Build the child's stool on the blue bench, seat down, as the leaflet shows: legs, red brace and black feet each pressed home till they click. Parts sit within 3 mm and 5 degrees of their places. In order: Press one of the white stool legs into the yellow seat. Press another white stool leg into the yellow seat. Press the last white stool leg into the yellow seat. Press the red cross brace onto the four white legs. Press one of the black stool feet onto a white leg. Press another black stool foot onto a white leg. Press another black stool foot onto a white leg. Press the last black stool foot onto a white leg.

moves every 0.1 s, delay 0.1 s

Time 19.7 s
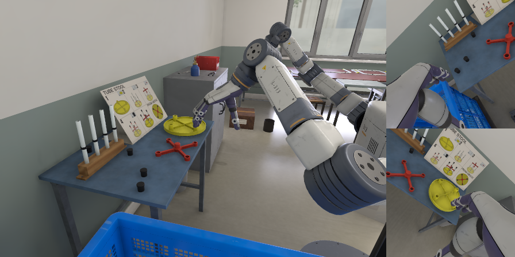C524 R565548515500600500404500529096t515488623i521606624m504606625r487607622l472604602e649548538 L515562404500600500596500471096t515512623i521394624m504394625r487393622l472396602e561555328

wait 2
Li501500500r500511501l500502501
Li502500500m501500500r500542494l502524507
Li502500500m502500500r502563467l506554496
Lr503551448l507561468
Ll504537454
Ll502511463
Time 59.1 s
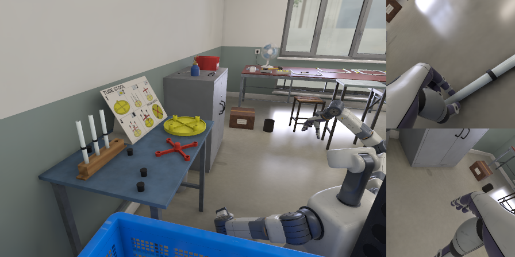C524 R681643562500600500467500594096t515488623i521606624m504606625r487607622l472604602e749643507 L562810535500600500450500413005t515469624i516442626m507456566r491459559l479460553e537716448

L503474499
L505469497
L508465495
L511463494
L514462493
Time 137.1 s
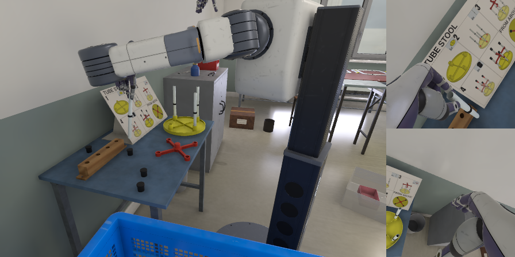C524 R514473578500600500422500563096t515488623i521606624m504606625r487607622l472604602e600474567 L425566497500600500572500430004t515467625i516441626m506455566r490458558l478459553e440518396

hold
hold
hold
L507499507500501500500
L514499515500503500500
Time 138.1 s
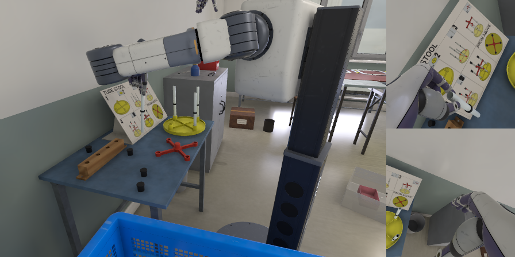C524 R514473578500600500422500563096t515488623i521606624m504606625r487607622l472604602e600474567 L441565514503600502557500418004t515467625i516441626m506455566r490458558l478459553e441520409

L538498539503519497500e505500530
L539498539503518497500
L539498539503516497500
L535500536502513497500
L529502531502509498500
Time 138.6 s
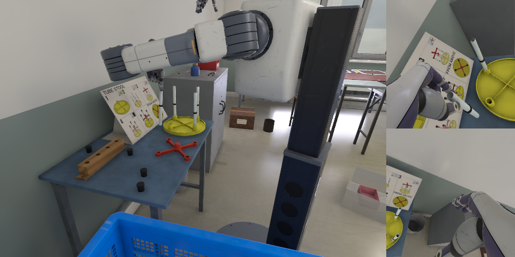C524 R514473578500600500422500563096t515488623i521606624m504606625r487607622l472604602e600474567 L459565533509599505531501405004t515467625i516441626m506455566r490458558l478459553e445521426

L522503523
L515503514
L507502506500500500500
hold
L500500500
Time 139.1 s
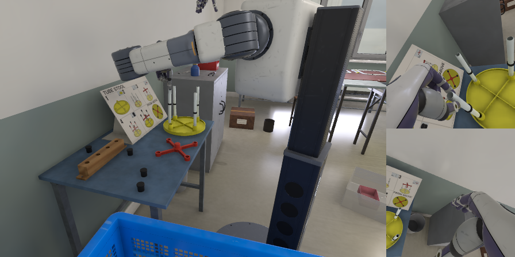C524 R514473578500600500422500563096t515488623i521606624m504606625r487607622l472604602e600474567 L466566539510599505527502404004t515467625i516441626m506455566r490458558l478459553e448522433

hold
hold
L503501501
L506502501
L507502501
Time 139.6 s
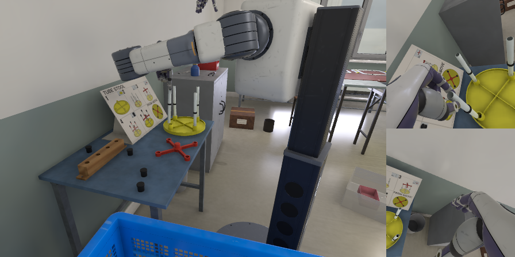C524 R514473578500600500422500563096t515488623i521606624m504606625r487607622l472604602e600474567 L467566540510599505527502404004t515467625i516441626m506455566r490458558l478459553e448523433

L505502501
L503502500
hold
hold
hold
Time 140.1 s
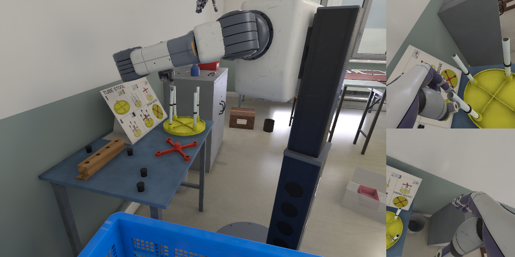C524 R514473578500600500422500563096t515488623i521606624m504606625r487607622l472604602e600474567 L469567540510599505527502404004t515467625i516441626m506455566r490458558l478459553e448523433

L499501500
L499502500
L499504500
L500504500
L500504500
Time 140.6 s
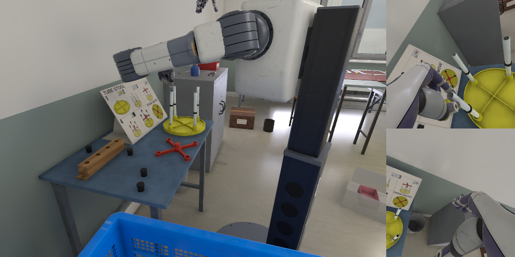C524 R514473578500600500422500563096t515488623i521606624m504606625r487607622l472604602e600474567 L468568540510599505527502404004t515467625i516441626m506455566r490458558l478459553e448524433

L500500500
hold
hold
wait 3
L499500499
L496500499
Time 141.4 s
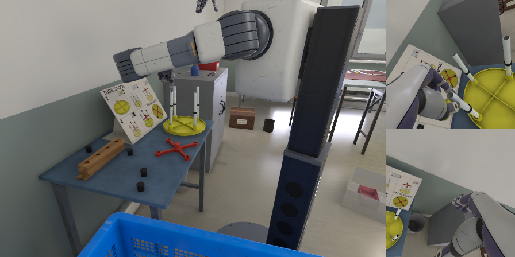C524 R514473577500600500422500563096t515488623i521606624m504606625r487607622l472604602e600474567 L468568540510599505527502404004t515467625i516441626m506455566r490458558l478459553e448524433

L494500498
L494500498
hold
hold
hold
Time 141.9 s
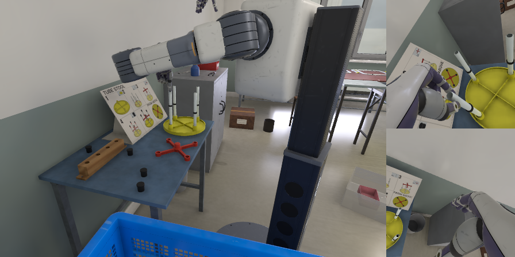C524 R514473577500600500422500563096t515488623i521606624m504606625r487607622l472604602e600474567 L466568539510599505527502404004t515467625i516441626m506455566r490458558l478459553e448524432

Lt500491497
L500498500
L499498500
L497498499
L497500499
L498501499
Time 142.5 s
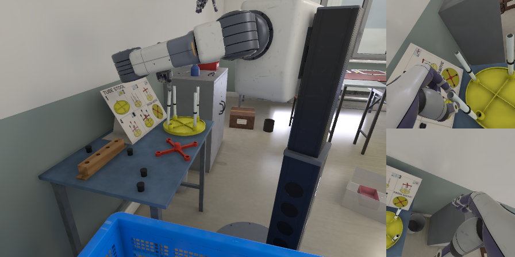C524 R514473578500600500422500563096t515488623i521606624m504606625r487607622l472604602e600474567 L466568539510599505527502404004t514467625i516441626m506455566r490458558l478459553e448524432

L499503500
L500503500
L500504500
L500506500
L500500500
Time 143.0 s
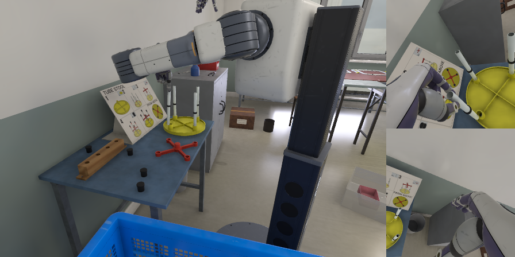C524 R514473577500600500422500563096t515488623i521606624m504606625r487607622l472604602e600474567 L465568539510599506527503404004t515467625i516441626m506455566r490458558l478459553e448524432

hold
hold
hold
hold
hold
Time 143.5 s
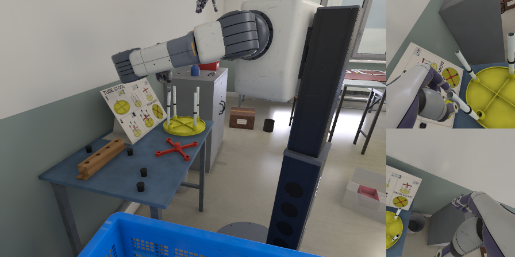C524 R514473578500600500422500563096t515488623i521606624m504606625r487607622l472604602e600474567 L465568539510599505527502404004t514467625i516441626m506455566r490458558l478459553e448524432

L500499500
L500497500
L503496502
L505497504
L507498506
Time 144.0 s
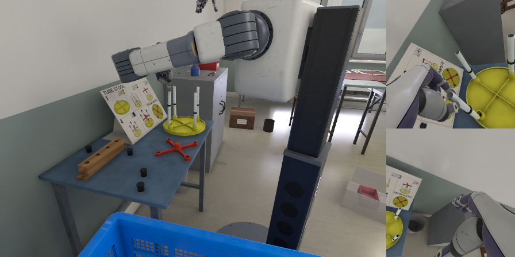C524 R514473577500600500422500563096t515488623i521606624m504606625r487607622l472604602e600474567 L466567539510599505527502404004t514467625i516441626m506455566r490458558l478459553e448524433

L507499506
hold
hold
hold
hold
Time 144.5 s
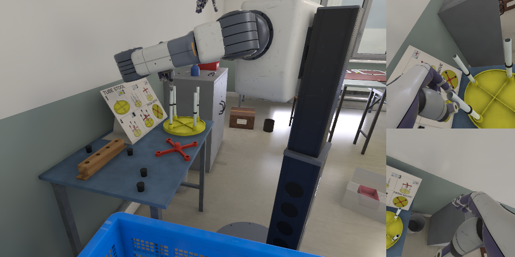C524 R514473578500600500422500563096t515488623i521606624m504606625r487607622l472604602e600474567 L468567541510599505527502404004t514467625i516441626m506455566r490458558l478459553e449524434

hold
hold
hold
hold
hold
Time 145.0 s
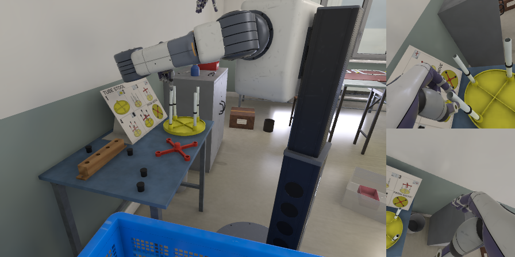C524 R514473578500600500422500563096t515488623i521606624m504606625r487607622l472604602e600474567 L468567541510599505527502404004t514467625i516441626m506455566r490458558l478459553e449524434

hold
hold
Lt502491498
hold
hold
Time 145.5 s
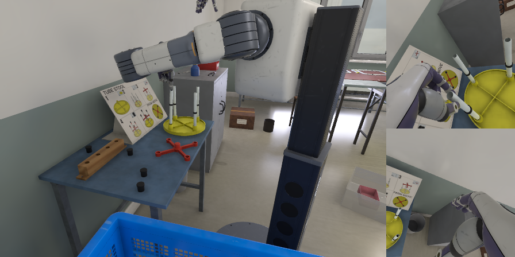C524 R514473578500600500422500563096t515488623i521606624m504606625r487607622l472604602e600474567 L468567541510599505527502404004t515467625i516441626m506455566r490458558l478459553e449524434

hold
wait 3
L500500500
L500501500
L499502499
hold
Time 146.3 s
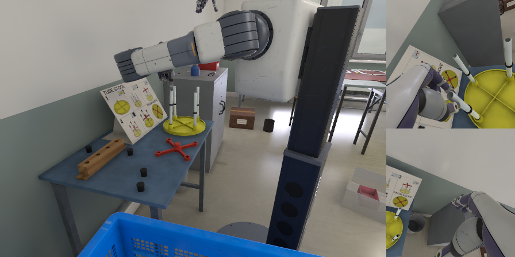C524 R514473578500600500422500563096t515488623i521606624m504606625r487607622l472604602e600474567 L468567541510599505527502404004t515467625i516441626m506455566r490458558l478459553e449524434

L499501499
L499501500
L499502500
L500502500
hold
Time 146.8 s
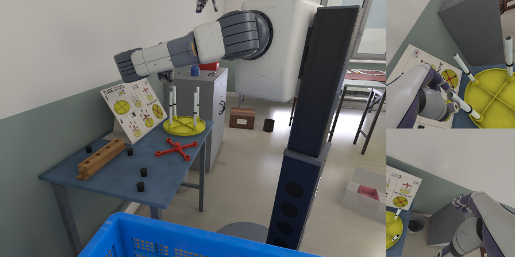C524 R514473578500600500422500563096t515488623i521606624m504606625r487607622l472604602e600474567 L467568541510599505527502404004t515467625i516441626m506455566r490458558l478459553e449525434

L500502500
L500503500
L499504500
L499504499
L498505498
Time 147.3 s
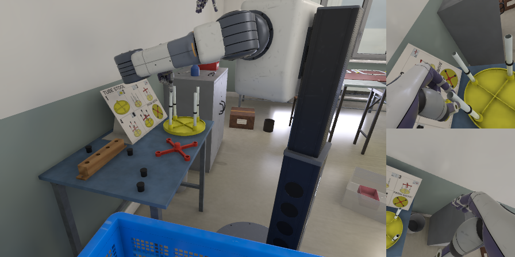C524 R514473578500600500422500563096t515488623i521606624m504606625r487607622l472604602e600474567 L467570541510599505527502404004t515467625i516441626m506455566r490458558l478459553e449525434

L497505497
L497505498
L497505498
L497505498
L497505497
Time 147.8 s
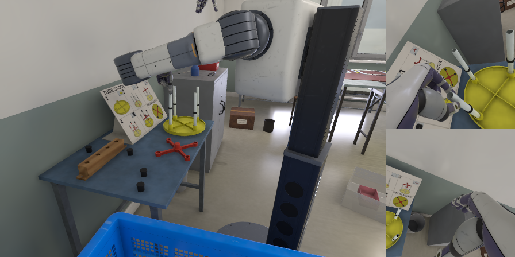C524 R514473578500600500422500563096t515488623i521606624m504606625r487607622l472604602e600474567 L466572540510599505527502404004t515467625i516441626m506455566r490458558l478459553e449527432

L498504498
hold
hold
hold
Lt501488497i502512496
Lt501481494i503518493
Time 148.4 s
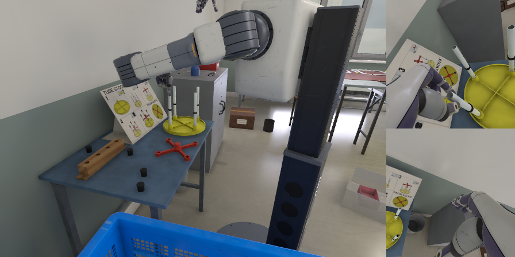C524 R514473578500600500422500563096t515488623i521606624m504606625r487607622l472604602e600474567 L465574539510599505527502404004t515467625i516441626m506455566r490458558l478459553e449527432

L500500500t502476491i504523490m500500499r499499499l500500499
L500502500i504523490m500500498r499499498l500499499
L500505500t503476491l500499498
L500507500m500500498
L500507500t506477491i500523489
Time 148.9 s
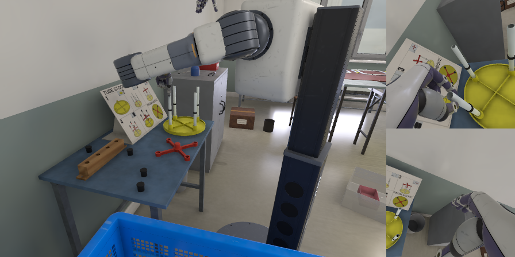C524 R514473578500600500422500563096t515488623i521606624m504606625r487607622l472604602e600474567 L465575539510599505527502404002t512466624i520442626m506455564r490458557l478458551e449528432

L500506500
L500506500t508477492r500499499
L500506500
L500508499
L499510499
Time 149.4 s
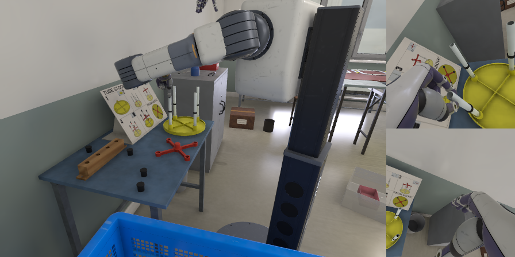C524 R515473577500600500422500563096t515488623i521606624m504606625r487607622l472604602e600474567 L466577539510599506527503404002t513466625i519442626m506455563r490457556l478458551e449529432

L499512499
L499515499t508477492i501523490
L499516499
L499501501500500500500t504477491
L500499501499500500500
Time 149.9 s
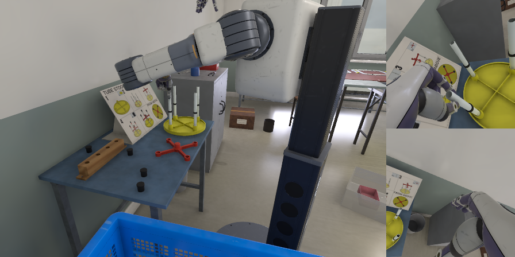C524 R515473577500600500422500563096t515488623i521606624m504606625r487607622l472604602e600474567 L465578539510599506527503404002t514466625i517442626m506455563r490457556l478458551e450530431

hold
hold
hold
hold
Lt504479493i502520492
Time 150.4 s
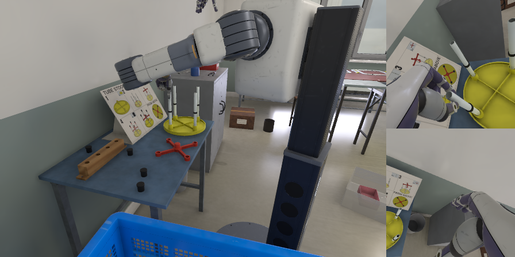C524 R514473578500600500422500563096t515488623i521606624m504606625r487607622l472604602e600474567 L465578539510599506527503404002t512466624i516443626m506455563r490457556l478458551e450530432

L501500500t502490497i501509497
Lt501500500i501500500
L500500499t501502500i501497500
Lt501504500i501496500
Lt502512499i500487499m500500502r500501502l500501501
Li499486499m500501507r500502506l501502505
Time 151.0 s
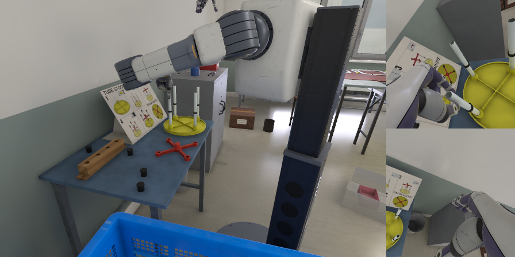C524 R514473577500600500422500563096t515488623i521606624m504606625r487607622l472604602e600474567 L465578539510599506527503404011t513472624i517436626m506455563r490457556l478458551e449530431

Lt501507500i498491500m500501509r500501504l500501504
Lt501502500m500501507r500503504l501502504
Li499501500m500500505r500502504l501502503
Lt501499500l501501503
L500494500
